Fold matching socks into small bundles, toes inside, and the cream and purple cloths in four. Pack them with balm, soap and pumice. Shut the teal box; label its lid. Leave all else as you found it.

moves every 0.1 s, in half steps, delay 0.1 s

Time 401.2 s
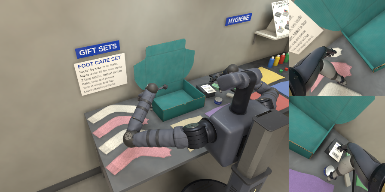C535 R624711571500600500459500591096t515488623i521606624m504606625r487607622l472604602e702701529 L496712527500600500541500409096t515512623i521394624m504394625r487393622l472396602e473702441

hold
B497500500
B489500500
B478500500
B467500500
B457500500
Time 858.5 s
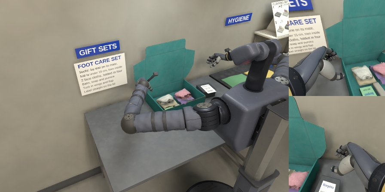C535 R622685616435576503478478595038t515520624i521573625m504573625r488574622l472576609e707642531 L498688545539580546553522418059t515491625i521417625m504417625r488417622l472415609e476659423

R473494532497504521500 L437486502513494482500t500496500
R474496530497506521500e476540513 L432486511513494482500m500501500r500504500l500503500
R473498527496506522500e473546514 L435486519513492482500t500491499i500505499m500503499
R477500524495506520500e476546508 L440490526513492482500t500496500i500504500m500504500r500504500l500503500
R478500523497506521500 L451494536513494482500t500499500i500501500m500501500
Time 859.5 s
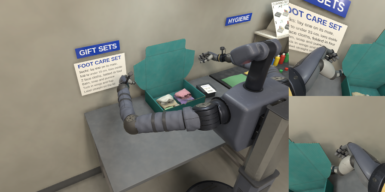C535 R607683631411545504495482598038t515520624i521573625m504573625r488574622l472576609e692664537 L470682559555547569570519431038t515479624i521426625m504426625r488425622l473423609e478667431

R485502513497504514500e471536499 L487504540511492486500i500499500
R487502509498504513500e474532498 L491504538511494487500r500501500l500501500
R488502507498504513500e479526498 L493504532510496489500i499500500m500501500
R490502506497502510500e480520499 L495504529507496490500
R494500504499502506500e485518499 L498504523506496492500
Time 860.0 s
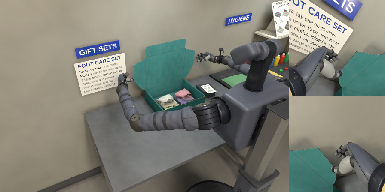C535 R603683635406533506501484599038t515520624i521573625m504573625r488574622l472576609e684674537 L466682569556533576576516437039t515480624i521426625m504426625r488426622l472424609e485675443

R496500503500502504500 L498502517504498495500
R497500501 L500502509501498498500
R498500499499500502500
hold
hold
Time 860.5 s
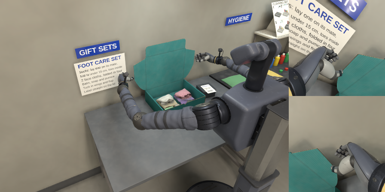C535 R602683636404528507503485599038t515520624i521573625m504573625r488574622l472576609e682676537 L466683574556528578578514439039t515480624i521426625m504427625r488426622l472424609e487677448

R493498496 L506500505
R484498492 L515500510
R477498489e495510497 L522500513
R473500487 L526498515
R470500483 L530498517
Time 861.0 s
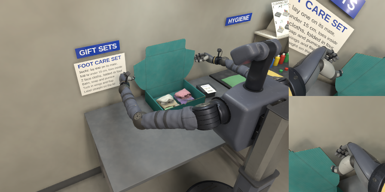C535 R598682634404528507503486599038t515520624i521573625m504573625r488574622l472576609e681677537 L469683576556528578578514439039t515480624i521426625m504427625r488426622l472424609e488677448

R470498483 L529498519
R472498484 L530498517501500498500
R471498486500498500500 L528500516
R475498488 L522500513
R480500490 L517498511
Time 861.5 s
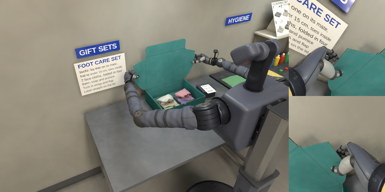C535 R590682630404528506503486599038t515520624i521573625m504573625r488574622l472576609e681676537 L477683581556527578578514439039t515480624i521426625m504427625r488426622l472424609e488675451

R492500494
L504500502
hold
hold
R502500496
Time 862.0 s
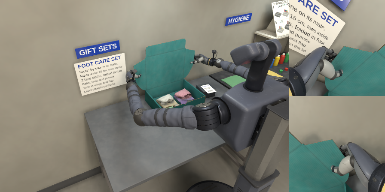C535 R588682628404528506502486599038t515520624i521573625m504573625r488574622l472576609e681675538 L479682582556527578578514439039t515480624i521426625m504427625r488426622l472424609e488675452

R505500489
R508500484
R509500478501500503500
R510500474
R509500473500500500500
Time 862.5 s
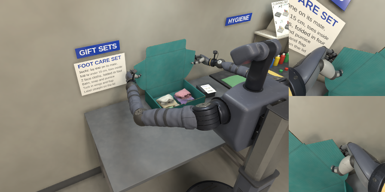C535 R589682625404527506503485599038t515520624i521573625m504573625r488574622l472576609e685675536 L479682582556527578578514439039t515480624i521426625m504427625r488426622l472424609e488675452

R507498472l500499500 Lt500499500
R503500470
R500500469
R499500470
R496500471l500498500
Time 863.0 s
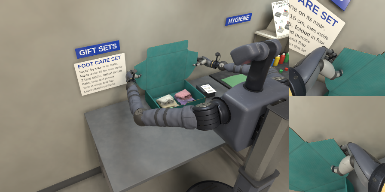C535 R591683619404527507503485599038t515520624i521573625m504573625r488574622l472577609e694664536 L479682582556527578578514439039t515481624i521426625m504427625r488426622l472424609e488675452

R492502471
R489502472
R487502471
R485500475i501499500l500501500
R483500476
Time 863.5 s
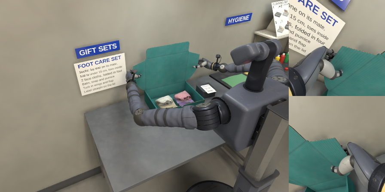C535 R589683610404527507503485599038t515520624i521574625m504573625r488574622l472575609e696654537 L479682582556527578578514439039t515480624i521426625m504427625r488426622l472424609e488675452

R480500477
R478500481i500499500
R477500484
R478500487
R481500489
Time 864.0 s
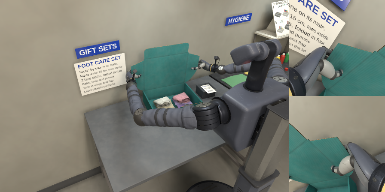C535 R584683605404527506503485599038t515520624i522573625m504573625r488574622l472576609e694651539 L479682582556527578578514439038t515480624i521426625m504427625r488426622l472424609e488675452

R487498491
R493498496i499500500
hold
hold
hold
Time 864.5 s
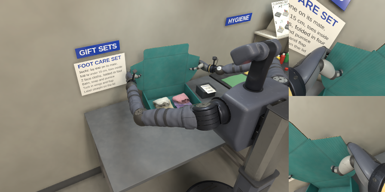C535 R581683603404527506502485599038t515520624i521573625m504573625r488574622l472576609e692650539 L479682582556527578578514439038t515480624i521426625m504427625r488426622l472424609e488675452

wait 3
R498500499500502500500t500501500i500499500r500497500l500497500 L501498498r500501500l500501500
R498496499t500506500i500497500m500499500r500494500l500494500 L501496498t500494499i500502500m500501500
R498492499499504502500t501511498i500494499m500497499 L503492499503502499500t501489498i500505499m500503499r500502500l500502500
R497490501498504504500t501516496i500492498m500496499 L504490500504502497500t501484497i500508499m500504499r500505500l500505500
R496488500498504504500t500497500i501501500m500499500r500503500l500503500 L504490500502502496500t501493499i500503500m500501500
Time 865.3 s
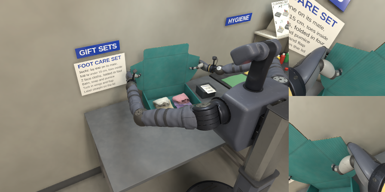C535 R581682603404526508505486599027t516528623i521569625m504572625r488569622l472571609e692649540 L479682582557526578578514439031t515475623i520429625m504429624r488428622l472426609e488675452

R496488498500506504500t499495502i500502501m500502501r500498500l500498500 L505488498502504496500t501495499i500503500m500502500r500505500l500505500
R496488498501506503500t500499501i500500501m500501500 L505488498502504496500t501496500i500503500r500504500l500504500
R496490498499504502500t501511498i500493499m500498500 L507490499502504496500t501494499i500505499m500503500
R496488500498504504500i500494498 L508488502502504496500t502493499i500505499m500503500
R496490500498506504500t501512496i500494498m500496499 L508490502502502496500t502491498i500505499m500503500r500502500l500502500
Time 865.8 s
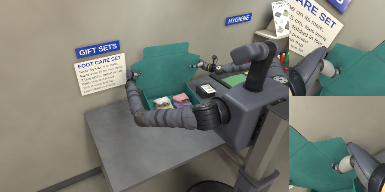C535 R580679604403522512510488599019t516533622i521565625m504570625r488566622l472569609e691648540 L480679582561522576576512436022t514470623i520434624m504432624r488434622l472432609e489676452

R494490499500506504500t499491502i500504501m500500501r500501500l500501500 L509490500502502496500t502491498i500505500m500503500
R492490498501504503500t499490503i500506502m500497501r499500500l500499500 L509488500502504496500t502490497i500505499m500503499r500503500l500502500e499496502
R493490496498506504500t499495502i500503501m500501500r500497500l500497500 L511488501504504497500t502489497i500506499m500504499l500503500e501498503
R493490496498506504500t501509498i500496499m500498499r500497500 L511490501504504497500t502489497i500506498r499503500
R492490498498506504500t501513497i500493499l500499500 L511490501503504495500t502489497m500503500
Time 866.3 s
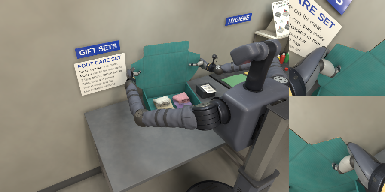C535 R580676605403517518516490598022t515531624i521567625m504568625r488565622l472567609e690647540 L482676581564518574574510434011t514464622i520439623m504437624r488437622l472436609e489676452

R492490498497506505500t501514495i500493498m500497499l500499500 L513490502503506495500t503490497i500505499m500503500r500502500l500502500
R492492498499508506500t501508497i500496499l500498500 L513492500503506495500
R491494500499510506500t501508497i500497499 L513494500503506495500i500505500m500502500r500502500l500502500
R493494501497510505500t501508498i500497500m500497500r500498500l501497500 L512496499503504495500t501495499i500506499m500502500r500502500
R494496499497510505500 L514498498503500495500i500507498m500502500r500502500
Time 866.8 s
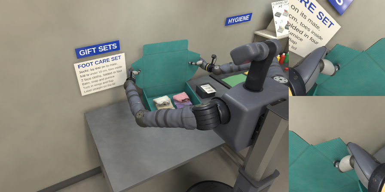C535 R579674606404513524524493597006t515541621i521559623m504565624r488564622l472565609e688646541 L483674581569512571571507430000t516456620i520442624m505441624r487440622l472438609e491678453

R496498500500510504500t502508498i500498500m500497500r500497500l501497500 L514498498502494496500t501495499i500508498m500502500r500502500
R496498500501510503500t503508497i500497499m500497499r500497500 L515498496501488498500m500503499r500503500l501501500
R496498500499510502500i500496499m500497500r500497500l500498499 L517498497500484500500
R496498500498512504500t503508497i500495499l499498499 L517498497500484500500t501498500i500504499m500502500
R495498502498512504500 L521496499503486499500t501501501i500502499m500501500r500503499l500501500
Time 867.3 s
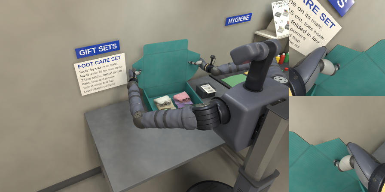C535 R580674607406511533532493594001t515543621i521558624m504560623r488559622l473562609e686646542 L485674580562511578578506437000t515457621i520443624m504442624r487443622l473439609e488676449

R495498502499510502500t503509497i499494498r500499500 L521498499503488499500t501503502i500501500
R495496502501510503500t503507498i499495499m500499500r500498500 L514502494501486498500t501505502i500499500m500499500r500502499l499500500
R496496500500510504500t503506499 L508502493501484498500t500504501m500498501r501500500
R497498501498512504500t503504499i500497499l501501501 L505502494501482498500m500499501r500499500
R499498502499512502500t503502500i500498500m500501501r500499500 L510502494499482497500i501499501r500501500l501500500
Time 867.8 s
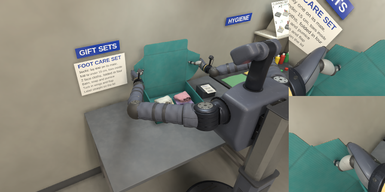C535 R580674608410510541541494591000t515542622i520557624m504559624r488557622l472561608e683647543 L487673579551508586585506448006t515462623i520442624m504442624r488444622l472439609e481658448

R498498504501512503500t503500500i501500500 L510502494498482499500r500501500
R498496504501512503500t502498501i500501501m500502501l500499500 L509502495498484499500e502472510
R499496502499512502500t502498501i500502501 L511502496500484500500t500501500e504478511
R499496502498512504500i500503500 L513500495501482498500l500499500
R499498502501512503500t499500500i500501500m500501500 L513500495501482498500t500501501
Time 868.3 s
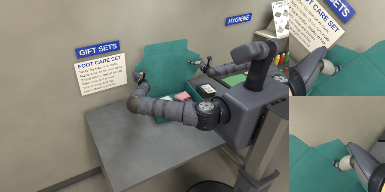C535 R580674609414510550550495587007t516538624i521558625m504561625r488557622l472562609e680647544 L488674578537508592592506462007t515464623i521441625m504442625r488445622l472438609e481651450

R498498504501512503500t499500500e479494506 L511500496500482500500t500503501i500499500m500498500r500494500
R498498504499512502500 L512500497500484500500r500496500
L511500496501488498500i499498500r500495500
R498496499500504500500t501500500
R498496499i500501500
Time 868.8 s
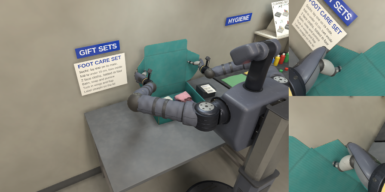C535 R580675610418508556556495583009t514536624i521559625m504562625r488557622l472562609e676646545 L490674577525508597597505475012t515467624i521439625m504440625r488440622l472437609e482650452

hold
R501500498500500500500 L501498498500500500500i500501500
Rt500501500
hold
L503500499l501501500
hold
Li501501500e500508500
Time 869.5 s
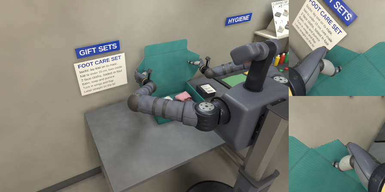C535 R580675610418508556556495583011t515535625i521560625m504562625r488557622l472562609e676646545 L490674577525507596597505474012t515467624i520440625m504440625r488439622l472437609e482650452

Le500530496
Le500546487
Le503548490
Ll501500500e504542493
Le505542494
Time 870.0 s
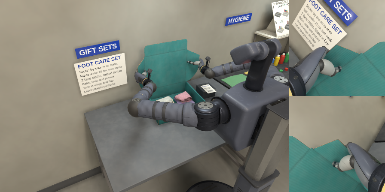C535 R580675610418508556556495583011t515535625i521560625m504562625r488557622l472562609e676646545 L490674577525508596597505474012t515467624i521440625m504440625r488439622l473437609e482658450

Li500499500e508546493
Le511550492
Le513548495
Li499500500e515546496
Le512536497
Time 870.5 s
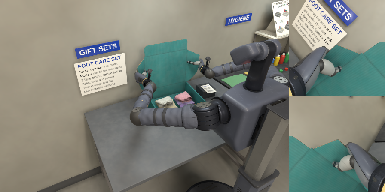C535 R580675610418508556556495583011t515535625i521560625m504562625r488557622l472562609e676646545 L490674577525508596597505474012t515467624i521439625m504440625r488439622l473437609e485670447

Ll500501500
hold
hold
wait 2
R501498498499504502500 L503500499501496498500
R499498497499506502500 L506500496499494497500i501500500l500499500
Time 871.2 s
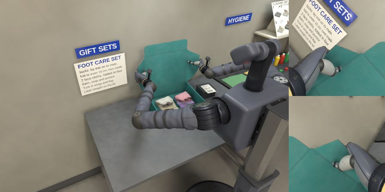C535 R580675610418508556556495583011t515535625i521560625m504562625r488557622l472562609e676647545 L490674577525508596597505474012t515467624i521440625m504440625r488439622l473437609e486675447

R499500497497508501500t501500499r500501500l501500500 L507502495499492497500
R500500496496508503500t501499499i500501500r500504500l501501500 L507502495500488496500t500501500m500499500r500499500
R500500496496510503500t501498499r500505500 L509504495500488496500
R499500497496510503500t501498500l501502500 L509504495500488496500i500499500l500500499
R498500499498510504500 L509504495500488496500
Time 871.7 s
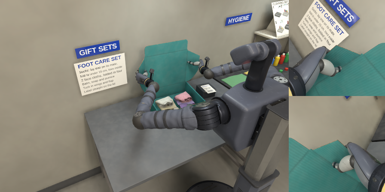C535 R581675610422508561561498579013t515533624i521561625m504562625r488560622l472563609e674647545 L491674576518507598598502482013t515467624i521440625m504439625r488438622l472436609e487676448

R498500499498510504500t501499500i500501500r500502500 L509506495500488496500t500501500i500499500m500499500r500499500l500499500
R498502499499508502500t501499500 L509506495501488498500
R497504501499508502500i500502500m500501500l500501500 L509506495502486501500t500501500i500499500m500498500r500499500l500499500
R497504501502508501500i500501500 L509506495503486499500
R498504504502508501500t501500500i500501500m500502500r500501500l500501500 L510506498501488498500t500501500i500498500r500499500l500499500
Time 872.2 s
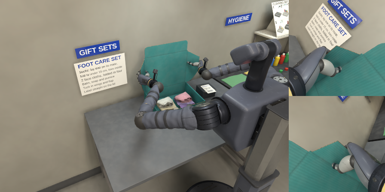C535 R581676610426507567567500574017t515530624i521562625m504562625r488563622l472565609e671649546 L492676575507506600600501493015t515469624i521438625m504438625r488437622l472434609e490679451

R498504504500508500500i500501500 L510506498500488500500r500499500
R499502502500508500500t501499500i500503500m500503500r500503500l501503499 L511504496502488501500t500503500i500497500m500498500r500497500l501498501
R498500504501508503500 L509504495503486499500l501498500
R497500505501508503500t501498500i500504500m500503500r500504500l501504500 L508502497501486498500t501504500i499497500m500496500r500496500l500496500
R497502505500508500500l500503500 L509502500501488498500
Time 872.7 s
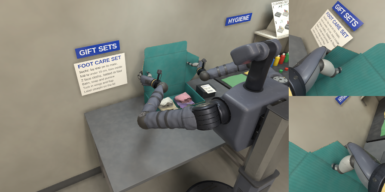C535 R581677611430505572572499570023t515527625i521565625m504565625r488565622l473569609e667650546 L494677574496505600600501504021t514471624i522435625m504436625r488435622l473431609e493682454

R498502504500508500500t501497500i500503500m500503500r500503500l500504500 L509502500502488501500t500504500i500496500m500496500r500496500l499496500
R498502504501510503500r500502500 L508504497502488501500
R496502503501508503500t500496499i500504500m500504500r500504500l500504500 L508504497501488498500t500504500i500496500m500496500r500496500l500496500
R496502500 L509502500501492498500i500497500
R495502497t500495499i500505500m500505500r500505500l500504500 L509502500t500504500i500496500m500496500r500496500l500496500
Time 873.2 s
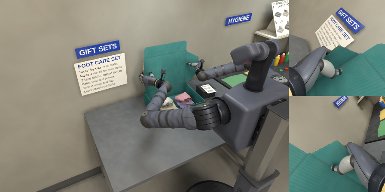C535 R581677612435504576576499565031t515523625i521569625m504569625r488569622l473574609e664651546 L495677574487504599599501513029t515475624i521431625m504431625r488430622l472426609e497684458

R494502495499502502500t500497500 L509502500t500504500m500497500l500497500
R491502491t500496500i500505500m500505500r500505500l499504500 L509502500t500505500i500496500m500496500r500496500l500496500
R489502490i500503500r500503500l499503501 L509502500i500496500m500496500r500497500l500497500
R489502490t500496500i500504500m500505500r500504500l499505501 L509502500t500504500i500496500m500496500r500496500l500497500
R489502490i500503500r500503500 L509502500t500504500i500496500m500496500r500496500l500497500
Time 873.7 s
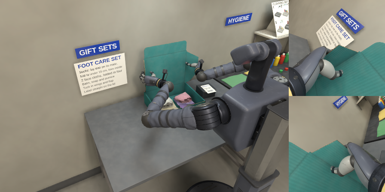C535 R580677611436504577577499564044t515517624i521576625m504576625r488577622l472582609e663651546 L498677573485503599599501515042t515482624i521425625m504425625r488424622l473419609e498685459

R489502490t500496500i500505500m500505500r500505500l500504500 L509502500t500504500i500496500m500496500r500496500l500497500
R490502493l500502500 L508500502t500504500i500496500m500496500r500496500l500497500
R490502493t500496500i500504500m500504500r500505500l500503500 L508500502t500504500i500496500m500496500r500496500l499497500
R490502493i500503500m500503500 L506500501t500504500i500496500m500496500r500496500l500498500
R490502493t500495500i500504500m500504500r500504500l501502500 L507500499t500504500i500496500m500496500r500496500l499497500
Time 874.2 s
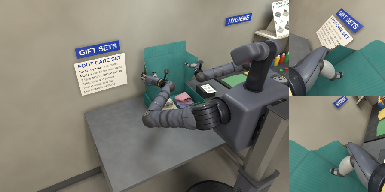C535 R578677609436504577577499564055t515512624i521582625m504582625r488582622l472589609e662652546 L500677574485504599599501515054t515487624i521419625m504418625r488418622l473413609e499685460

R492502494i500504500r500503500l501501500 L509500500t500504500i500496500m500496500r500496500l500498500
R492502494t500496500i500504500m500504500r500503500l501501499 L508500502t500504500i500496500m500496500r500496500l499494498
R492502494t500496500i500504500m500504500r500504500l500502499 L508500502t500504500i500496500m500496500r500496500l500498499
R489502495i500503500m500504500 L508500502t501505500i500496500m500496500r500496500l500496498
R489502495t500496500i500504500m500504500r500504500l499504499 L508500502t501505500i500496500m500496500r500496500l500499500
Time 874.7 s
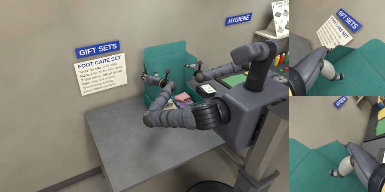C535 R577677607436504577577499564066t515506624i521588625m504587625r488588622l473592608e660652546 L502677574485504599599501515066t514493624i521412625m504412625r487412622l472406607e500686461

R490502493t500496500r500503500 L508500502t500505500i500496500m500496500r500496500l500497499
R490502493t500495500i500504500m500504500r500504500l500503499 L508500502t500504500i500496500m500496500r500496500l501501501
R489500495r500503500 L509500500t500505500i500496500m500496500r500495500l502503501
R491500496t500496500i500504500m500504500r500505500l500502499 L509500500i500497500m500496500
R491502496i500503500m500503500 L510500503t500504500i500496500m500495500r500495500l500499499
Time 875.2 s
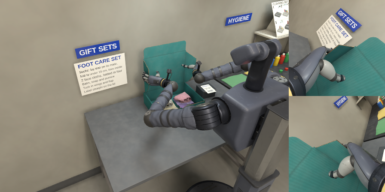C535 R575677606436504577577499564078t515500624i521593625m504593625r487593622l473597606e659652546 L504677574485504599599501515079t515500624i521406626m504406625r487406622l473404607e501686462

R492502494t500496500i500505500m500505500r500505500l499503498 L510500503t500503500
R491502496i500503500r500503500 L508500502t500504500i500496500m500496500r500496500l499496498
R489502495t500496500i500504500m500504500r500504500l499505497 L508500502i500497500l500498499
R489502495t500497500m500503500 L509500504t500503500i499496500m500497501r500497499
R489502495t500496500i500503500m500503500r500503500 L509500504e513510506
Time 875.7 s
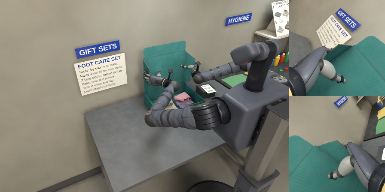C535 R573677604436504577577499564089t515495624i521599625m504599625r487600622l473598606e657652546 L507677574485503599599501515093t515507624i521399625m504399625r487399622l473401605e503687463

R491502496t500497500i500503500m500503500r500503500l499506497 L510500503t500503499i499497499m500497500r500496500e513512504
R493502496t500497500m500503501r500503500 L510500503i500498499l500501500e511508505
R490502497t500497499i500502499m500504500r500503500l499507496 L509500504t500503499i500498499m500497500r500497500
R490502497 L509500504m500499500
R490502497i500503499r500502500 L509500504
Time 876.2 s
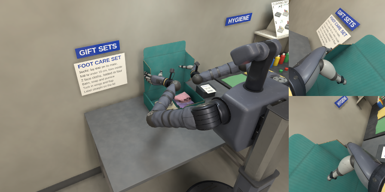C535 R571677603436504577577499564096t515489623i521602625m504604626r487604622l472606601e655653546 L509677575484503599599501516096t515510623i521393623m504393625r487394622l473402605e505689464

R490502497 L509500504i501502500l501501501
R491502496i500505498 L511500505i501503501m500502501l501502501
R491502496l500499501 L513500504i501505502m500503501l501503502
R492502498i500502499l500498501 L513500504i500508503m500504501r501501501l500504502
R492502498l500498502 L511500505i500509503m500504501
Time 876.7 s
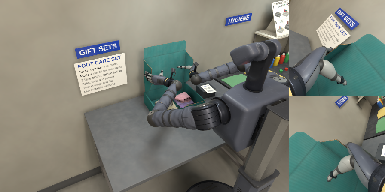C535 R568677602436504577577499564096t515488623i521603625m503606625r487606622l471608600e653653546 L510677576484503599599501516096t515512623i521392623m504391625r487393621l474402605e506689465

R493500496t501499500m501501500 L509500504t500501500i500509502l500502500
R493500496i500504498 L509500504500500500500i500509502m500503500l500500499
R493500496m500501500l500498501 L510500503i499510503r499499500
Ri500504499 Li499511503l499493498
Li499512503l498492497
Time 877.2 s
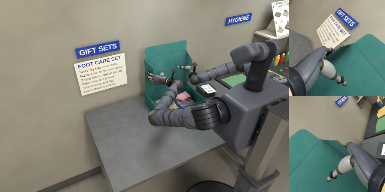C535 R567677601436504577577499564096t515488623i521604625m504606625r487606622l472604602e651653546 L512677577483503599599501516096t515513623i521396624m504394625r488394622l474405606e508689466

Rl499502499 Li499512503l499494497
L504500502m500499500
Ri500499500m500498500l499504498 Lm500498500
Rm500498501l500503498
Ri500498501
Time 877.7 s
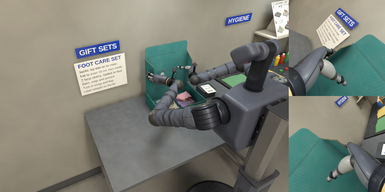C535 R567677601436504577577499564096t516487623i521608623m504608625r487607622l471604602e651653546 L512677577484503599599501516096t515512623i521399626m504395625r487393622l473399604e508689466

Rm500497501
R500500500500498500500i500497501 L502500501500504500500
R504500502 L501500498498506499500
R505500503498496499500m501497500e508488502 L495500496498510499500
R508500502498492499500i501498501e514482503 L492500494498514499500i500508501
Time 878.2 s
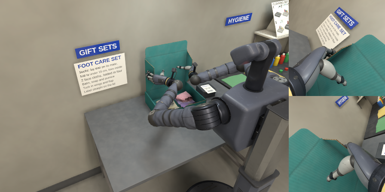C535 R567677601436504576577499564096t516488623i521606624m504607625r487607622l472604602e652653546 L512677577485504599599501515096t515512623i521400626m504394625r487393622l473399604e507689465

R510500498498492499500e519480503 L491500491496516498500i500507501l499496498
R512500497496492498500i500499500e519478503 L492500489496516500500i500505501
R512500497496492498500i499500500m499500500e521482502 L492500489497516501500
R512500497498492499500m499501500 L492498489498516499500
R513500495500490500500i500502499 L493498488498516499500
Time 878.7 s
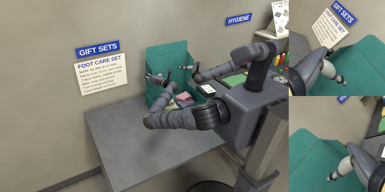C535 R570677601430507571572499570096t516487623i521604625m505605625r487607622l472604602e657648546 L510677574499506600600500501096t515512623i521401626m504394625r487393622l472396602e500688458

R515498492500490500500m500501500 L494500486500514500500
R516498490500490500500 L494500484500514500500
R518498486499490502500l499501499 L495498482500514500500
R517500484500488500500i500504499 L495498482500514500500i500503500
R518500482500488500500i500505498 L498498481500514500500
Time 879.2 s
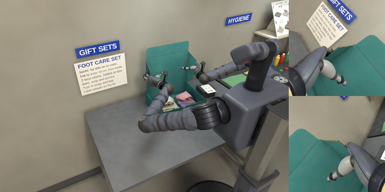C535 R573677598423507564564500577096t516487623i521602625m504606625r487607622l472604602e665646546 L508677570512507599599500488096t515512623i520403626m504394625r487393622l472395602e493686450

R519498478500490500500i500504499 L497498479500514500500
R520498477500490500500i500501500l499503498 L499498479500512500500i500503501
R515498478500490500500l499504498 L500498482502510501500i500505502
R512500484500494500500 L501498485502508501500i500505501
R506500492500496500500l499504498 L500498491500506500500i501503500
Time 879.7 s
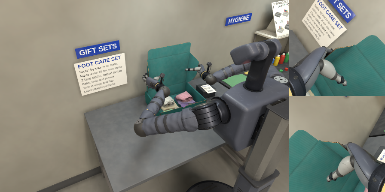C535 R578677593418507556556500583096t516487623i521607624m504606625r487607622l472603603e675645545 L508677565523507597597499477096t515512623i520402626m504394625r487393622l472395602e488684442

R502500496l500501499 Li501501500
Rl501499501 Li501499500
Li501501501
Li501501500
Li500502500
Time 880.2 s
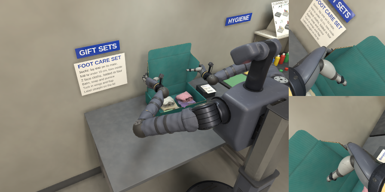C535 R579677591416507554554500584096t515487623i521605624m504606625r487607622l472605602e676645545 L508677564526507596596499474096t515512623i521402626m504394625r487393622l472395602e487683440

Li500501500
hold
Li500501500
Ri500502499
hold
hold
